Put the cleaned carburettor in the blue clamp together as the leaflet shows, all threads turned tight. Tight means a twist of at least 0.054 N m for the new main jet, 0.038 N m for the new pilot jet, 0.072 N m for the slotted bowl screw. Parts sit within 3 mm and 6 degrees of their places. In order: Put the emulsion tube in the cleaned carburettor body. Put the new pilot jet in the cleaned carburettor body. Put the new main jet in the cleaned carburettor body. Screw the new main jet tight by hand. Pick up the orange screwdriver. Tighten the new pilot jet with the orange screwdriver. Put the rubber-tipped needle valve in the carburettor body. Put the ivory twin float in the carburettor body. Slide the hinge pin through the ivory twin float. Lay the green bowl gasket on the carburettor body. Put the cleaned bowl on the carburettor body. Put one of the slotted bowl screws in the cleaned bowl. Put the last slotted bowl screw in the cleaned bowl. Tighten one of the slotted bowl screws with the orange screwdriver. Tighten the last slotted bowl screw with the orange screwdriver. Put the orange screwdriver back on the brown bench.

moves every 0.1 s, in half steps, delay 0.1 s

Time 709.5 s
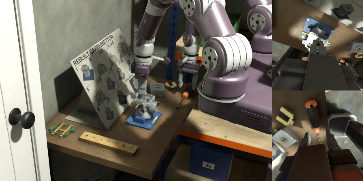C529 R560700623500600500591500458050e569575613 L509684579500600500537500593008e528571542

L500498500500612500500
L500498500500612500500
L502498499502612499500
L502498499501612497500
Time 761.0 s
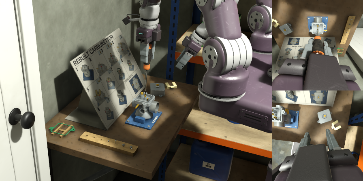C529 R549671621451587507514500599050e586555602 L512647578500600500450500413033e536546529

L501498497500386500500
L499498498501384502500
L501498497499384503500
L501498497500384500500
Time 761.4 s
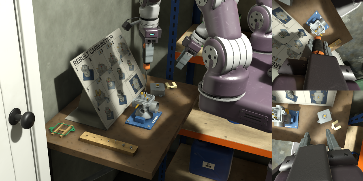C529 R549671621451587507514500599050e586555602 L513647578499600500544500410033e536546529

L501498497500384500500
L501498497501384502500
L501498497501382502500
L499498498500382500500
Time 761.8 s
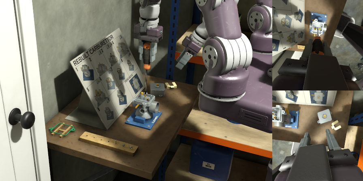C529 R549671621451587507514500599050e586555602 L513647578499600500595501468033e536546529

L499498498500384500500
L501498497501384502500
L500498496501384502500
L499500496500390500500
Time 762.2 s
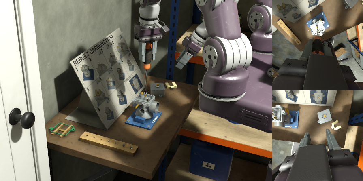C529 R549671621451587507514500599050e586555602 L512647578500600500585500553033e536547529

L499502498500432500500
L499502498500478500500
L505500496
L508498493
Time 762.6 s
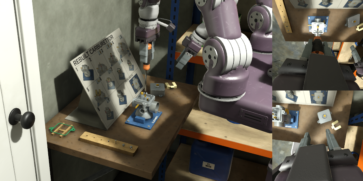C529 R549671621451587507514500599050e586555602 L512648578500600500555500583033e536547529

hold
L505498496499502498500
L501500497499510498500
L497502499499518496500
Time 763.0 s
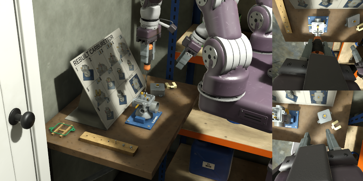C529 R549671621451587507514500599050e586555602 L513648578499600500558501581033e537547529

L497500499499514498500
hold
hold
L500500496502544499500
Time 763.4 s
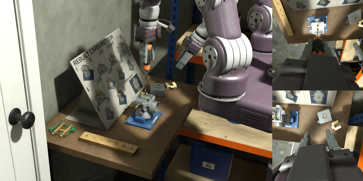C529 R549671621451587507514500599050e586555602 L512648578500600500563501578033e536547530

L500500496501588497500
L501500497499600498500
L501500497500600500500
L503500497500602500500
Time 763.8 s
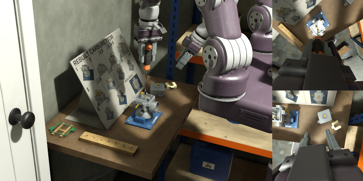C529 R549671621451587507514500599050e586555602 L512648578500600500599500517033e536547529

L503500497499602498500
L501500497499602498500
L501500497499600498500
L500500496499600498500
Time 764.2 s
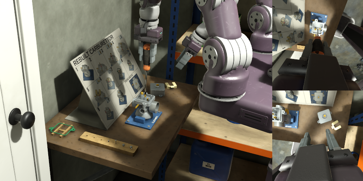C529 R549671621451587507514500599050e586555602 L512648578500600500587500450033e536547529

L502500495499602498500
L502500495499604498500
L502498495499592498500
L500494496
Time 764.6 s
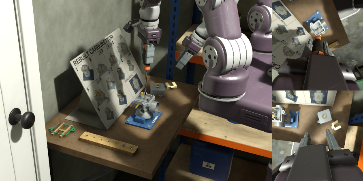C529 R549671621451587507514500599050e586555602 L512648578499600500527500404033e536547529

L501490497499492498500
L500492500500440500500
L501496497501402502500
L501496497501388502500
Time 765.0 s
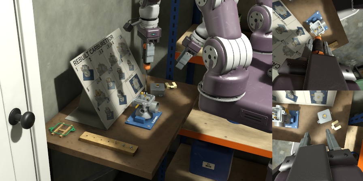C529 R549671621451587507514500599050e586555602 L512647578500600500545500411033e536547529

L501496497501384502500
L499498498501384502500
L501498497500384500500
L501498497500382500500
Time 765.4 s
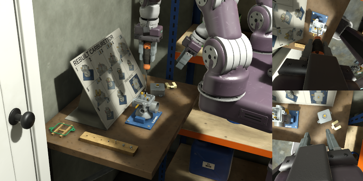C529 R549671621451587507514500599050e586555602 L513647578500600500598500479033e536546529

L499498498501384502500
L499498498501384502500
L500498496500384500500
L500498496500384500500
